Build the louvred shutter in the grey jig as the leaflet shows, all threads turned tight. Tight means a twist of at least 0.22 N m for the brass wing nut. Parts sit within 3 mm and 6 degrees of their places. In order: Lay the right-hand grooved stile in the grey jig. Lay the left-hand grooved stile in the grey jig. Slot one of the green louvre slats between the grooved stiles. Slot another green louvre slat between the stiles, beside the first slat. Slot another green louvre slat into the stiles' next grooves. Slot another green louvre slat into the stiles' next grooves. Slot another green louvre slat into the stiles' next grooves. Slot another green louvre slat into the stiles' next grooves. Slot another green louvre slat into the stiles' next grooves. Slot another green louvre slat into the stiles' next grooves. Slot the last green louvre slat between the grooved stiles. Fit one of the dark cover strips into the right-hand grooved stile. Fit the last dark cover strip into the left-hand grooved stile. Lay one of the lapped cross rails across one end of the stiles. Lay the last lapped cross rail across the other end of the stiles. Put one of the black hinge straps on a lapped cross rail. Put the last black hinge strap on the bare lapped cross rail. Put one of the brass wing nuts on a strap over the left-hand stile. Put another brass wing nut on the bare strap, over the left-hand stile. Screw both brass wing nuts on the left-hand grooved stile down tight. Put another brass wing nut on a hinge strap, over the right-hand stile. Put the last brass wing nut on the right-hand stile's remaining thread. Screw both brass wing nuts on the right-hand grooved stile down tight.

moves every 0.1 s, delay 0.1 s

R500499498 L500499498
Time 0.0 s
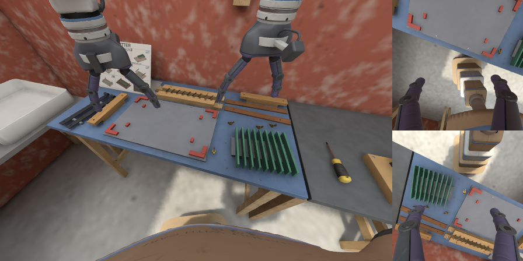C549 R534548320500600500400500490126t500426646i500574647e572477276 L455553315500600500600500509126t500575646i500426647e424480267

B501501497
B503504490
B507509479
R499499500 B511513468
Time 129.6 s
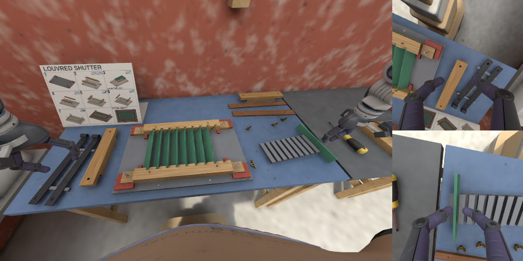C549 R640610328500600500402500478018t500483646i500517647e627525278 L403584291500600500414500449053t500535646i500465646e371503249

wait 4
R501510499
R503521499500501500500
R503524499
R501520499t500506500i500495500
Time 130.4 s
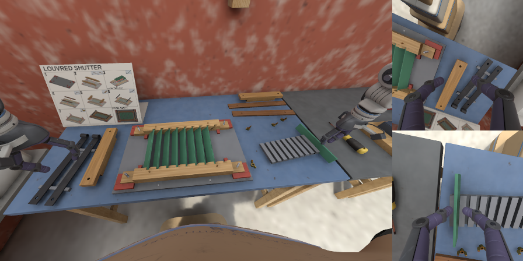C549 R641616328500600499402500479018t500483646i500517647e627528279 L403584291500600500414500449053t500535646i500465646e371503249

R500512499
R499506499t500506500
Rt500506500i500495500
Rt500506500i500495500
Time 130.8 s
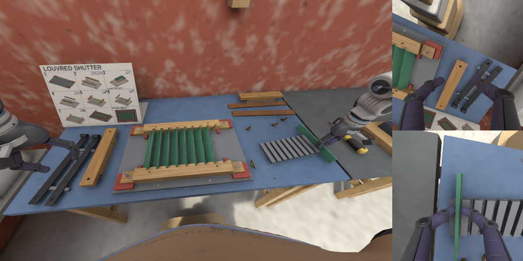C549 R641621328500600500402500479008t500489646i500513647e627530280 L403584291500600500414500449053t500535646i500465646e371503249

Rt500502500i500499500
Rt500509495i500486493
Rt500517490i500473485
Rt500523486i500465478
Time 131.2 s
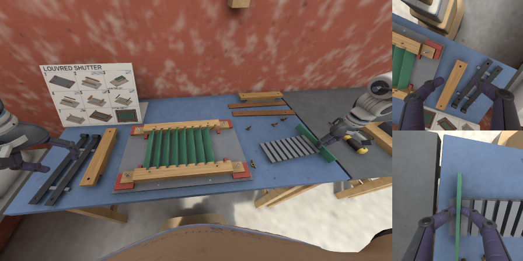C549 R641621328500600500402500479003t500491646i500511647e627530280 L403584291500600500414500449053t500535646i500465646e371503249

R499496498
R499483498
R499468499
R495460500
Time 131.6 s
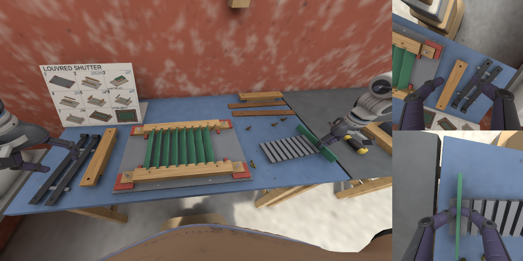C549 R641617328500600500402500479002t500493645i500511646e627528279 L403584291500600500414500449053t500535646i500465646e371503249

R488461499499500502500
R471474498499501506500
R455488498498502510500
R446497497498502511500
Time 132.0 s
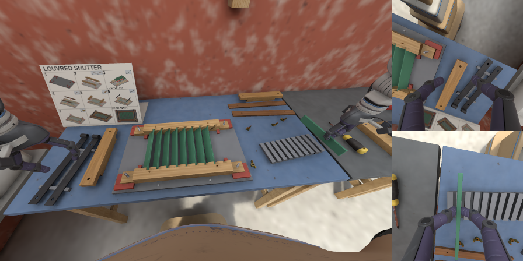C549 R633605328495600499402495480002t500493645i500511646e628524278 L403584291500600500414500449053t500535646i500465646e371503249

R444499497497502512500
R443500496498502513500e498501503
R443501497498502513500
R442500497498502513500
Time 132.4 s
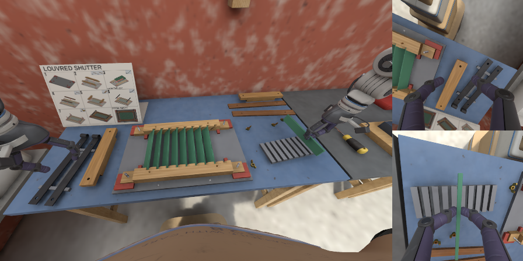C549 R610605328479598497404478483002t500493645i500511646e628524278 L403584291500600500414500449053t500535646i500465646e371503249

R443500497498502513500
R441501497498502514500
R442501497499502514500
R441501497499502514500
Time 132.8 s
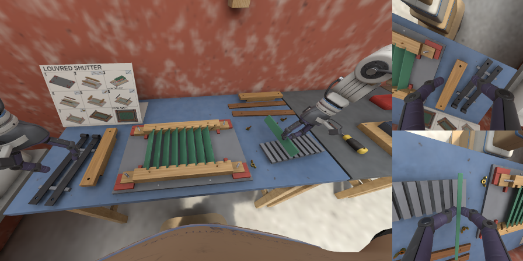C549 R590605327465593495408464486002t500493645i500511646e627527279 L403585291500600500414500449053t500535646i500465646e371503249

R442500497499502513500
R441500497499502513500
R443501497499502513500
R443501496499503514500
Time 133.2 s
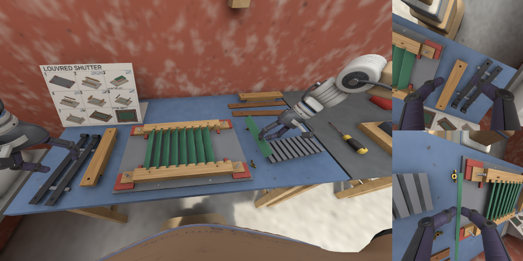C549 R563606327447585495416447490002t500493645i500511646e625533283 L403585291500600500414500449053t500535646i500465646e371503249

R443501497499503514500
R444502497499502513500e487515512
R449504497499502512500e487515513
R466509498500502508500e490513509
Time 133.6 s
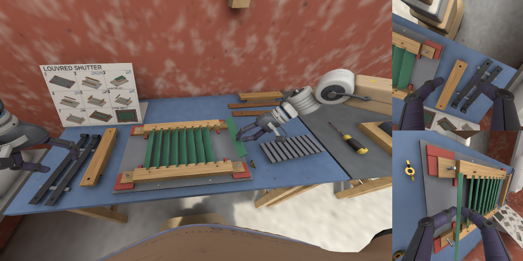C549 R540606326433575495426433493002t500493645i500511646e621539288 L403585291500600500414500449053t500535646i500465646e371503249

R486513498
R498510499
R500506498500500501500
hold
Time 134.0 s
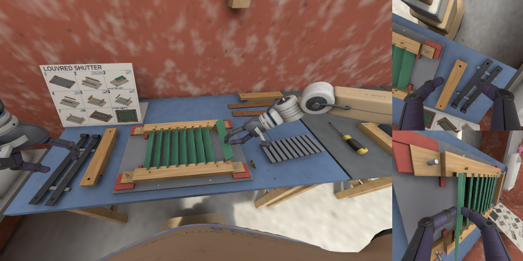C549 R534611326430571496429430494002t500493645i500511646e619542289 L403585291500600500414500449053t500535646i500465646e371503249

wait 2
R500499499
hold
R501499499t500521488i500465478
R501499499
hold
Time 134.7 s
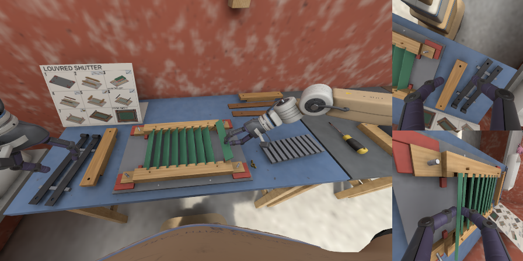C549 R534611326430571496429429494002t500493645i500511646e619542289 L403585291500600500414500449053t500535646i500465646e371503249

hold
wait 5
R501501499
R501504499501500499500
R500506498
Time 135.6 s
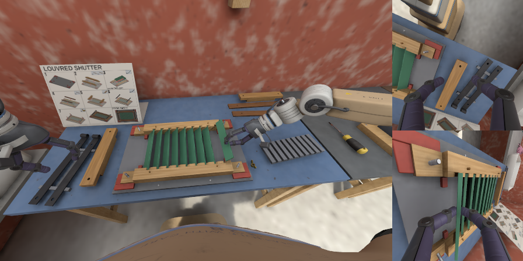C549 R535612326430571496429430494002t500493645i500511646e619542289 L403585291500600500414500449053t500535646i500465646e371503249

R500505498
R499505498
R498505499
R497503499500500499500
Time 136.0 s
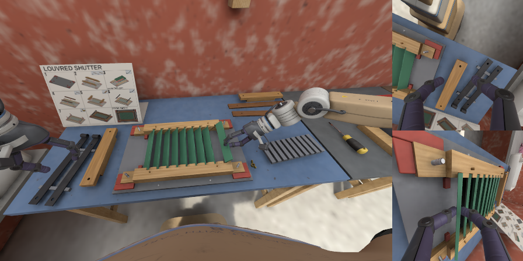C549 R534615326430571496429430494002t500493645i500511646e619544289 L403585291500600500414500449053t500535646i500465646e371503249

R498501499
hold
hold
hold
R494505498
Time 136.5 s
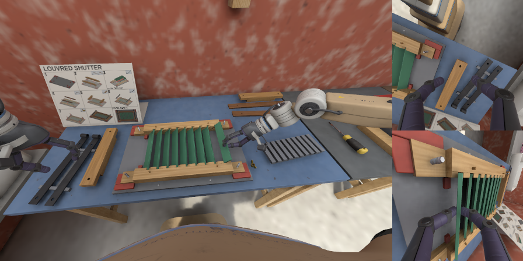C549 R533616326431572496428431494002t500493645i500511646e618544290 L403585291500600500414500449053t500535646i500465646e371503249

R488510497
R487512497
R489510498t500516492i500473485
R493507498t500506498i500490496
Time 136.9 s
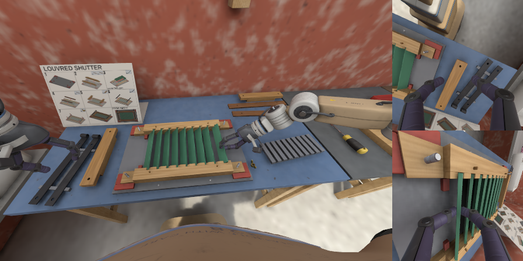C549 R529620325431572496428431494002t500493645i500511646e615547292 L403585291500600500414500449053t500535646i500465646e371503249

R496503499t500499500i500501500
Rt500497500i500503500
Rt500495500i500504500
hold
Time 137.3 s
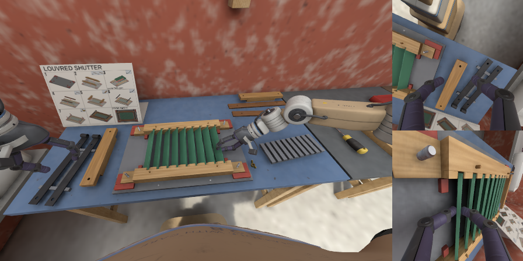C549 R527622325431572496428431494007t500490646i500513646e614548293 L403585291500600500414500449053t500535646i500465646e371503249

hold
Rt500497500
hold
R501498499t500497500
R506493499
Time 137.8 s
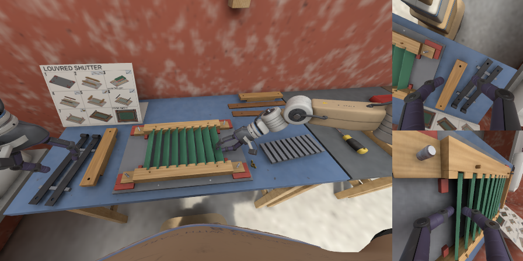C549 R527622325431572496428431494014t500485646i500516647e614548293 L403585291500600500414500449053t500535646i500465646e371503249

R510486500
R511477501
R508470500
R505462500
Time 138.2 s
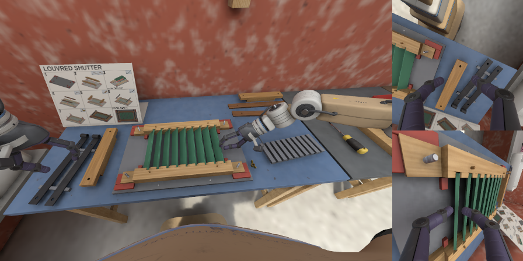C549 R531615326431572496428431494016t500483646i500516647e617545291 L403585291500600500414500449053t500535646i500465646e371503249

R502460499
R500463499e502481499
R499471499e500483501
R500480499
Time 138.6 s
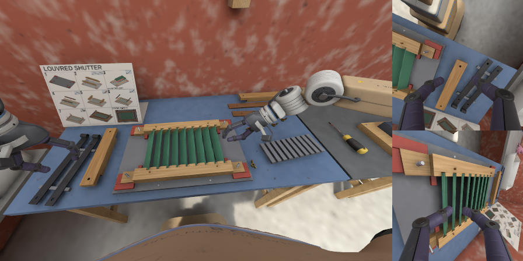C549 R532600326431572497428431494016t500483646i500516647e619538289 L403585291500600500414500449053t500535646i500465646e371503249

R500488499
R500493499
hold
hold
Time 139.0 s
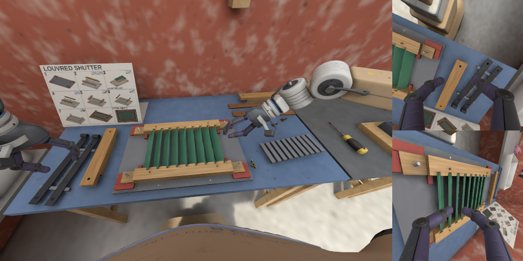C549 R532596326431572496428431494016t500483646i500516647e620535289 L403585291500600500414500449053t500535646i500465646e371503249

hold
Rt500497501i500503501
Rt500483505i500517505
Rt500463505i500538505
Rt500453501i500549500
Rt500458495i500544495
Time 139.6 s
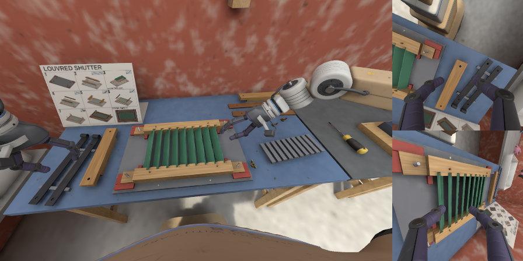C549 R532596326431572496428431494079t500451652i500547652e620535289 L403585291500600500414500449053t500535646i500465646e371503249

hold
hold
hold
hold
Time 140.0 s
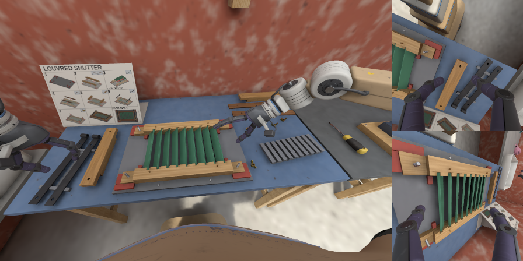C549 R532596326431572496428431494126t500426646i500573647e620535289 L403585291500600500414500449053t500535646i500465646e371503249

B501497504
B506486515
B514472529
B521459542
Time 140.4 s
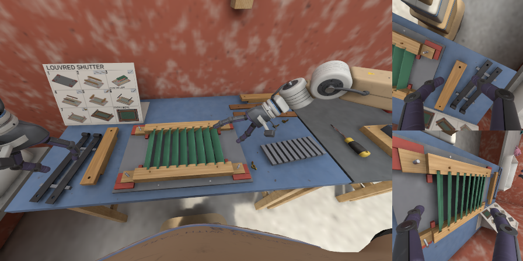C549 R532596326431572496428431493126t500425646i500574646e621535290 L404585292501600500414501449053t500535646i500465646e373503251

B524452550
B526449554
B525452551
B521459542
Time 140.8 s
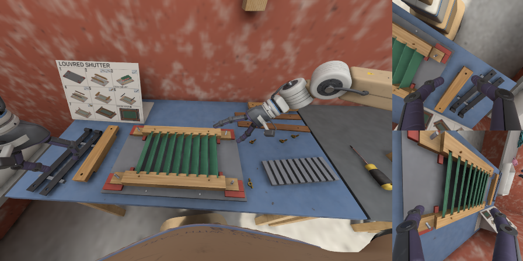C549 R531596326431572496428431494126t500425646i500574646e617535285 L403584291500600500414500449053t500535646i500465646e369503251

B514471530
B506486514
hold
hold
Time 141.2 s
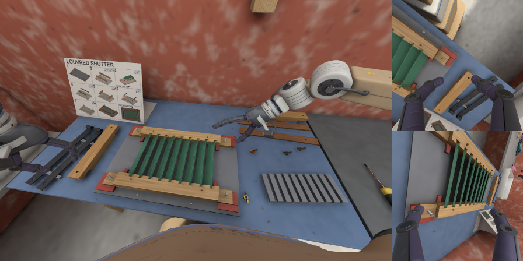C550 R531596325431572496428431494126t500425646i500574646e618534288 L402584290500600500414500449053t500535646i500465646e370503248

hold
hold
R520502505501492495500t500504500i500495500
R538504509502484490500t500513500i500487500
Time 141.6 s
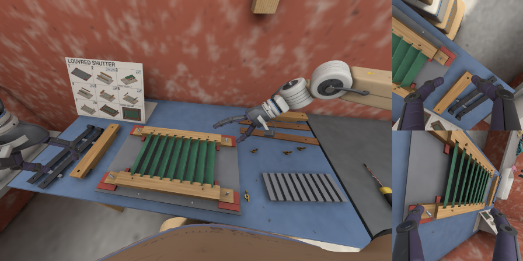C549 R534597326433574494427433491126t500426646i500573646e619534289 L403585291500600500414500449053t500535646i500465646e371503249

R549505512503478487500t500513500
R554506513503476486500t500511500i500488500 L499499498
R557506514505475486500t500507500i500488500
R557505514506475486500t500505500i500488500e465473517
